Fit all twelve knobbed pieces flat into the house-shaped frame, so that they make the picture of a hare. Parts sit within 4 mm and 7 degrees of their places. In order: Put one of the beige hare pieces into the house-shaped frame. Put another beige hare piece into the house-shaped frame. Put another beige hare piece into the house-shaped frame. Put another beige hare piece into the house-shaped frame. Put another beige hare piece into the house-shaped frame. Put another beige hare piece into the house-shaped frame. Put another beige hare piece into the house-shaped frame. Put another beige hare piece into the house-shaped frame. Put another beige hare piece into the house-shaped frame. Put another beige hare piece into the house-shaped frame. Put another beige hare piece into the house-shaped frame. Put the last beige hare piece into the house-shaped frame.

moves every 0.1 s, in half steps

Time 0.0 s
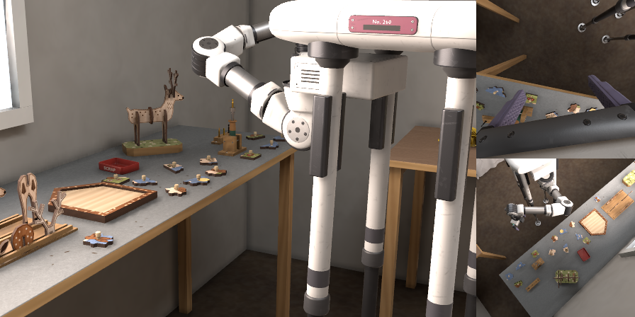C514 R550571723500600501499501400110e478538674

R500500500500500500460
R493502497500498500460
R481506494500494500460
R461512491501490498500
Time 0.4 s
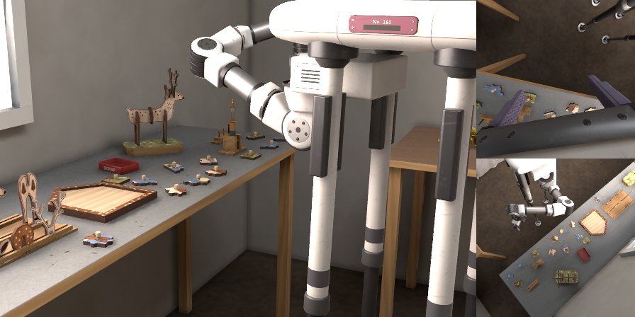C514 R548572722500600501502501400107e477538673

R441518487500484496500
R421522481500476496460
R408528478500468496460
R404528476500462496460
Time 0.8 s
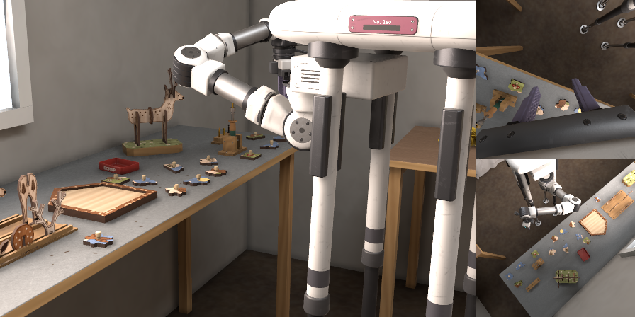C514 R532577718504600502520501402050e467543662

R408528478500460494473
R413526480502462494500
R418524480502462494500
R421522481502462494500
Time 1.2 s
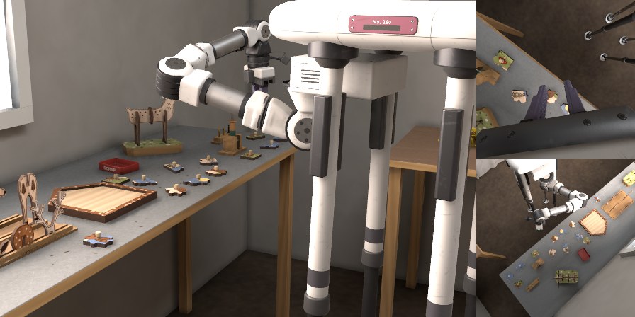C514 R514582713507600504546501411030e458549645

R423522482502460494500
R427522483503460497500
R430522482503462497500
R431520483504462495500
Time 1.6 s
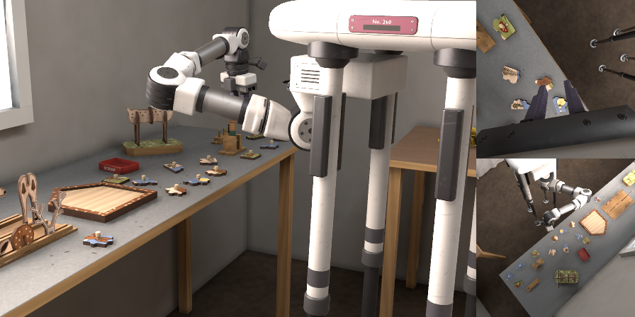C514 R499586710509599509568501427030e454553631

R431520483504462495500
R431520483504462495500
R431520483503462497500
R433520484505460498500
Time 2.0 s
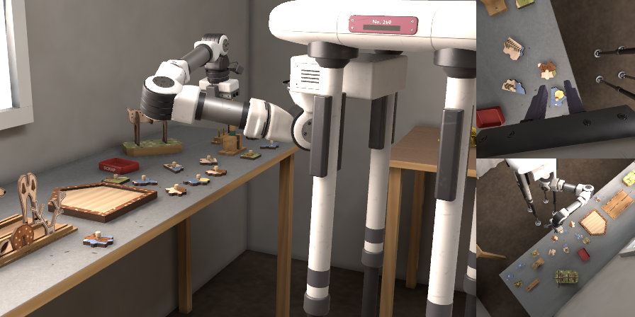C514 R486590706509599514586500449030e452557618

R433520484505460498500
R433520484505462498500
R433520484505462498500
R433520484507462499500
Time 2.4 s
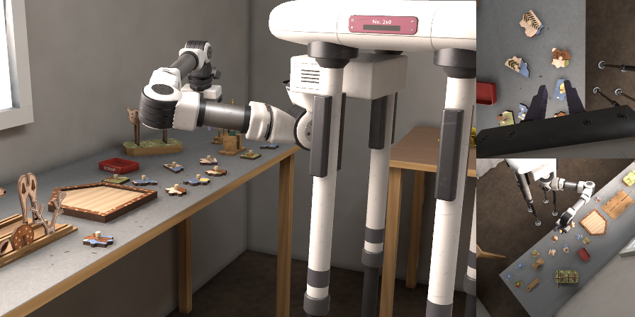C514 R472595703505598520597500474030e452560607

R431520483506462500500e505520457
R431520483504462500500
R431520483504460500500
R430522482506460500500
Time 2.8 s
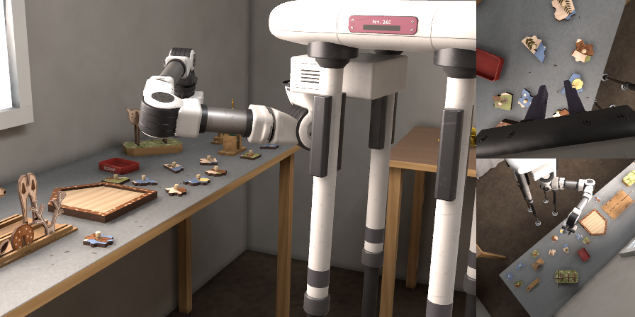C514 R458599699499597525600500501030e454564599

R428522481506462500500
R426522481506462500500
R423522482506462502500
R420524480506462502500
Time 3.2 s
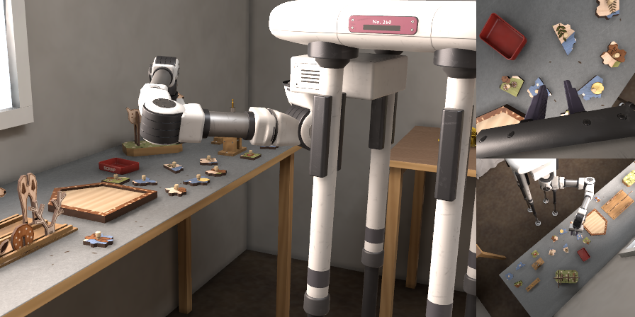C514 R443603696492596528596500528030e455566592

R416526479506462502500
R408528478506460502500
R403530478505462504500
R406532477505466504500
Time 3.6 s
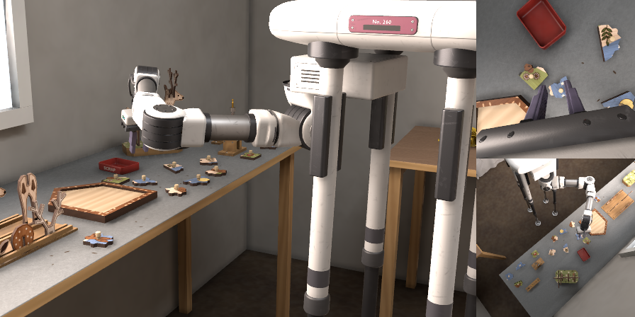C514 R427608692484595528587500550030e456569589

R415530481505472504500
R434530486503480503500
R458528496501488503500
R478522500
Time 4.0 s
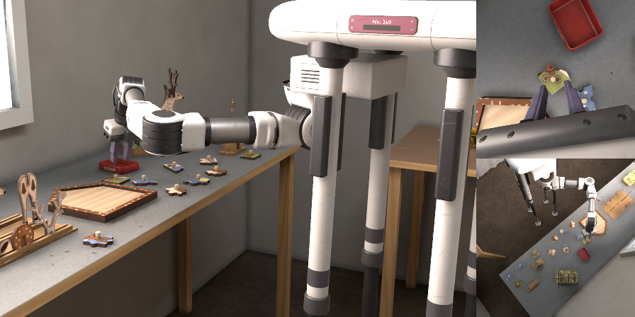C514 R412615689478594527578500563030e456572589

R492514503500498500500
hold
R499502502
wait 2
R500502500
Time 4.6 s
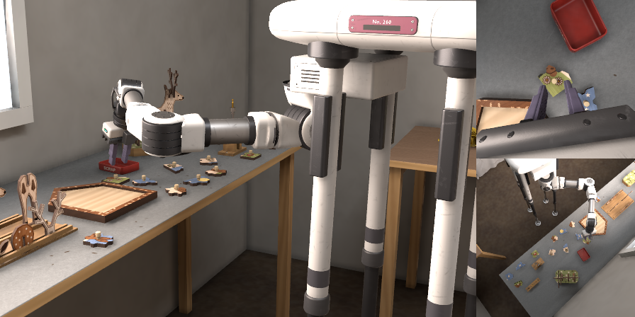C514 R411616689478594527577500563030e456573590

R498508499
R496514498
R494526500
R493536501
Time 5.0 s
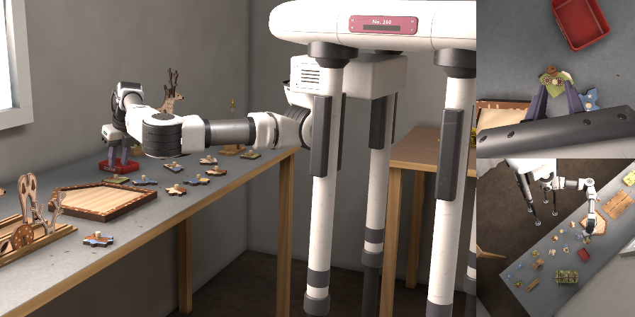C514 R411619689478594527577500563030e456574590

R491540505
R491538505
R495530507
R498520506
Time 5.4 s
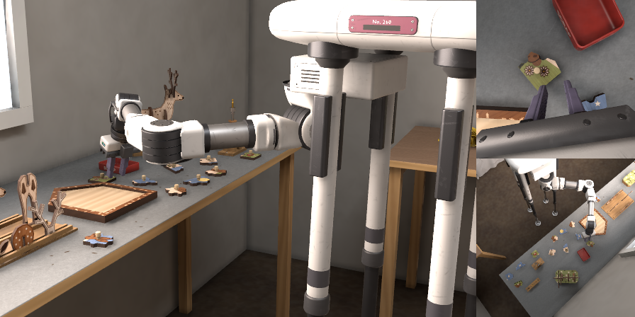C514 R409626690478594527577500564030e455578591

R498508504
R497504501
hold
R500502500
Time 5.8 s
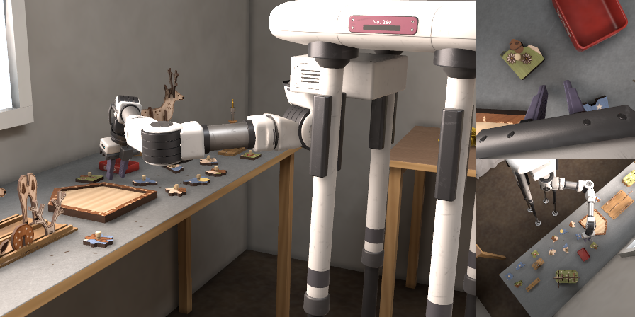C514 R409628690478594527577500563030e455579591

hold
hold
R500488500e500500500
R500476500e500498500
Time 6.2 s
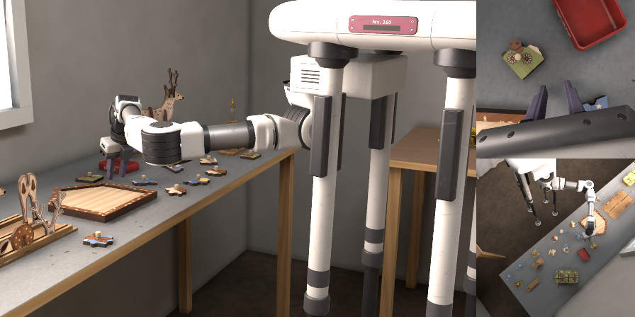C514 R409628690478594527577500563030e455579591

R496458500e498486504
R485448500502500501500
R457454504
R433472505502500501500
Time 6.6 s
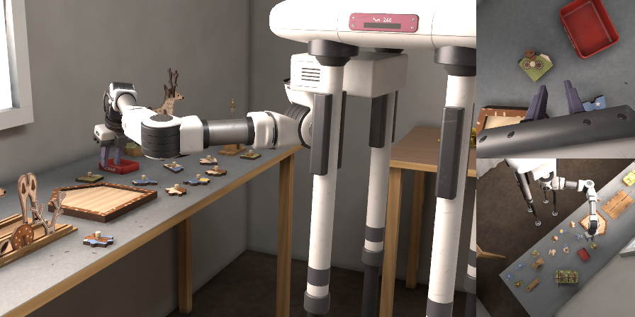C514 R403618691477593528577500563030e455575593

R424490506501500503500
R432502507
R454512507501500503500
R475520507
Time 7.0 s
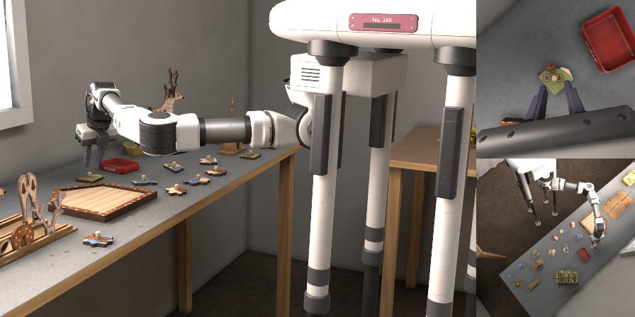C514 R392618692477593529577500563030e453575600

R491518505
R497512503
hold
hold
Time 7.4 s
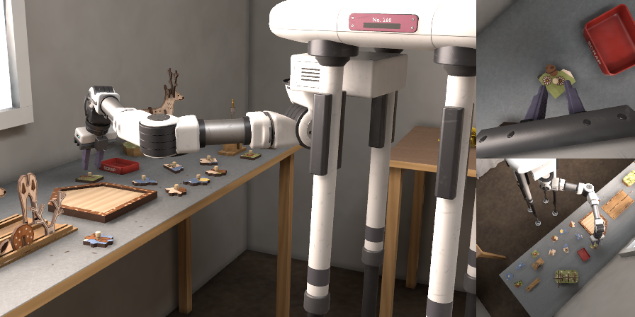C514 R391621693476593529577500563030e453576601

hold
R496510505
R494520509
R494528510
R493528508
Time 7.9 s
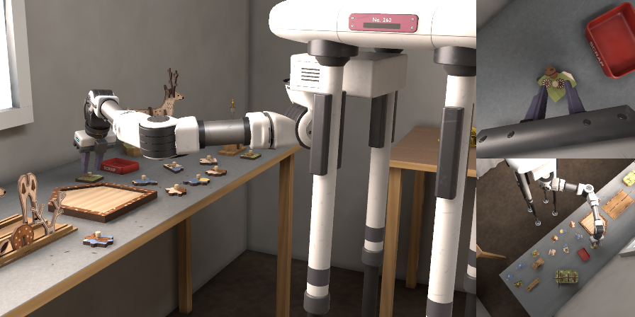C514 R390623694476593529577500563030e452578602

R493522506
R496514505
R498508504
hold
